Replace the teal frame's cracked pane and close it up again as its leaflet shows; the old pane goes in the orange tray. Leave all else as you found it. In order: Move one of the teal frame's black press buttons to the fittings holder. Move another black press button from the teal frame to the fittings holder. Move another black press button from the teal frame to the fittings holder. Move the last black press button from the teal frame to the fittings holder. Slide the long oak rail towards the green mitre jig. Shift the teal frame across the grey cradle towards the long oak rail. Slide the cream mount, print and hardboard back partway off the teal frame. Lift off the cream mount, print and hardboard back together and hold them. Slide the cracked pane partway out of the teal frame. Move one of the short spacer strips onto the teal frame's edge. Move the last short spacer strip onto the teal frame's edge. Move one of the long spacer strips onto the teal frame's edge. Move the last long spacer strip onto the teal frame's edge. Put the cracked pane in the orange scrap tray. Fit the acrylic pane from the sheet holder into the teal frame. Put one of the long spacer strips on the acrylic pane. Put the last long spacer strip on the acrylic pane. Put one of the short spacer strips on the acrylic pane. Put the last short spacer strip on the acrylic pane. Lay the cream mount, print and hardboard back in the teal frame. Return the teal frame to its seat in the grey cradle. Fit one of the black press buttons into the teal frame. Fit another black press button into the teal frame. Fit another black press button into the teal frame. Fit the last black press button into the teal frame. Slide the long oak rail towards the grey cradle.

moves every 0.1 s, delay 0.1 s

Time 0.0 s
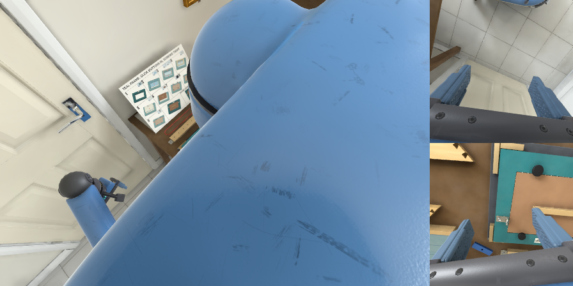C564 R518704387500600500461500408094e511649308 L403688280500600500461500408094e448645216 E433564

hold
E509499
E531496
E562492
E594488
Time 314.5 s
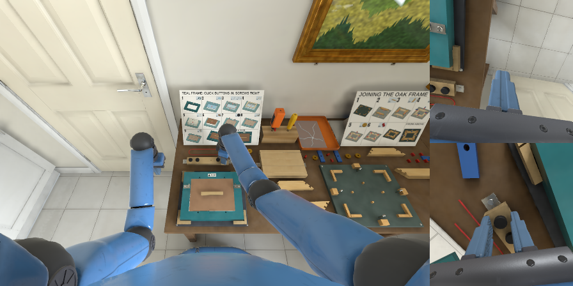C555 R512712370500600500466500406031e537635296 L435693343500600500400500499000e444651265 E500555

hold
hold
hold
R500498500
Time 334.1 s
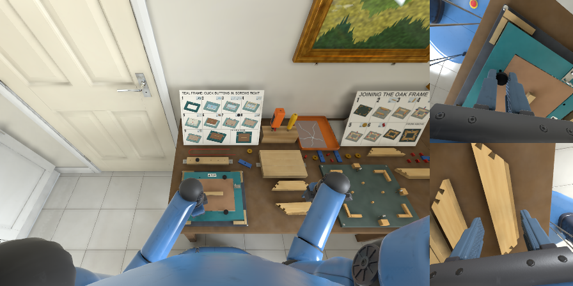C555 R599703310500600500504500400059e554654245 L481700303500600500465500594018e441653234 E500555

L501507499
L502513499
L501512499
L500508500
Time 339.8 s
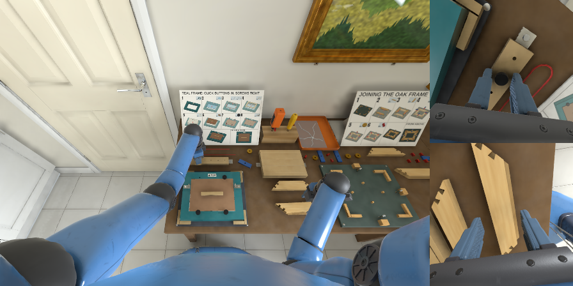C555 R599703310500600500504500400059e554654245 L477712370500600500465500594031e458637294 E500555

hold
hold
L499499500
L500493500
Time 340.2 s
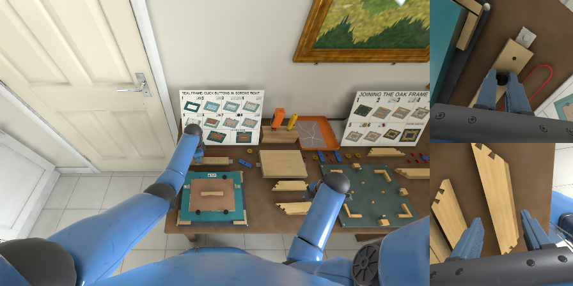C555 R600703310500600500504500400059e554654245 L476712370500600500465500594019e458637294 E500555

L500487498
L501484492
L503483483
L505484472
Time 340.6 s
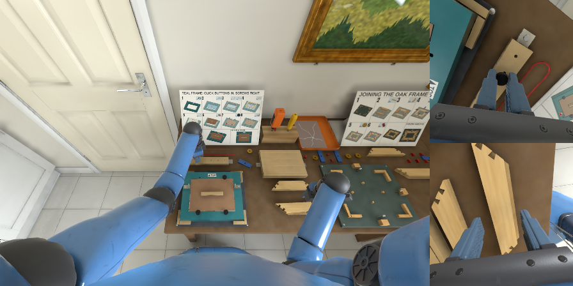C555 R600703310500600500504500400059e554654245 L477705366500600500465500594019e458641289 E500555

L506487463
L506488459
L507489459
L505496467
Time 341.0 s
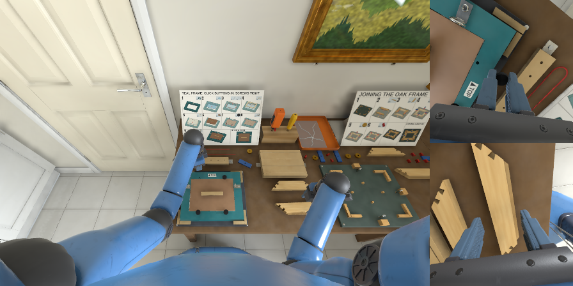C555 R600703310500600500504500400059e554654245 L480700350500600501465499594019e456648273 E500555

L504502476
L502503487
hold
hold
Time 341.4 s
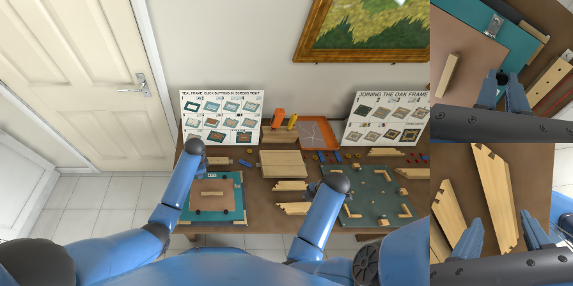C555 R600703310500600500504500400059e554654245 L481700343500600500465500594019e455650268 E500555

hold
L500507500
L500513500
L500512500
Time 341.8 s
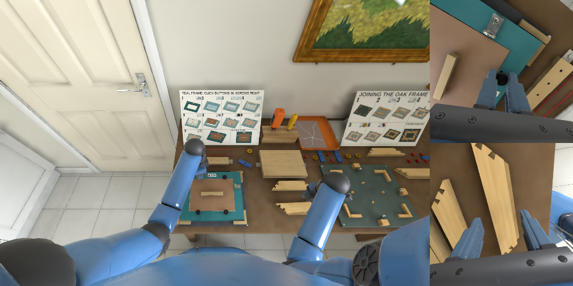C555 R600703310500600500504500400059e554654245 L481703343500600500465500594019e455650268 E500555

L500508500
L500507500
L500507500
L500507500
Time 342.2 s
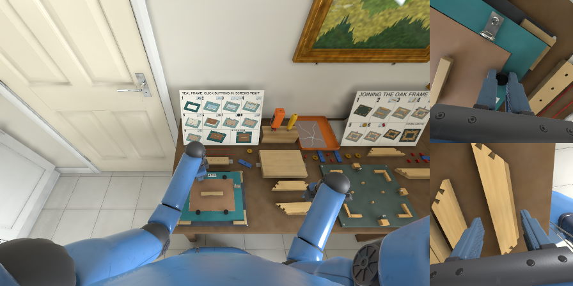C555 R599703310500600500504500400059e554654245 L481706343500600500465500594019e455650268 E500555

L500507500
L500507500
hold
hold
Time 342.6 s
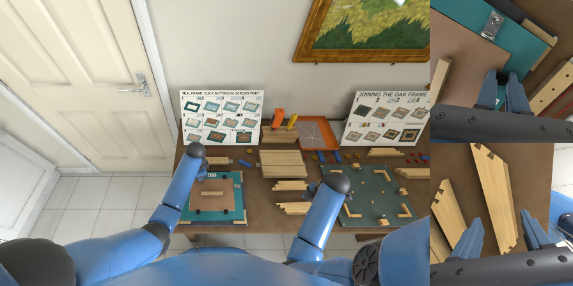C555 R599703311500600500504500400059e554654246 L481707344500600501465500594019e455650269 E500555

hold
L500503500
L500499500
hold
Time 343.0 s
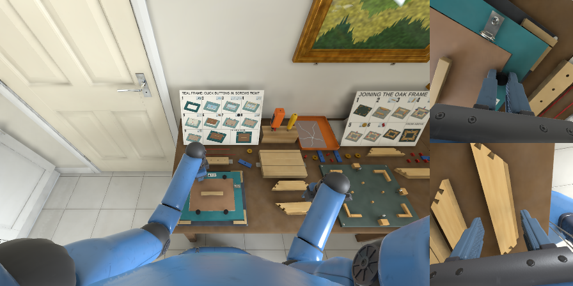C555 R599703310500600500504500400059e554654245 L481707343500600500465500594019e455650268 E500555

hold
hold
L500498500500500500526
hold
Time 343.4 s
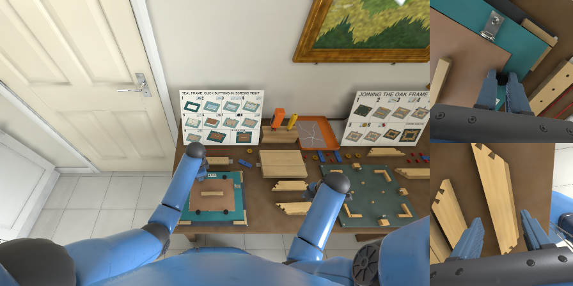C555 R600703310500600500504500400059e554654245 L481707343500600500465500594019e455650268 E500555

hold
hold
hold
hold
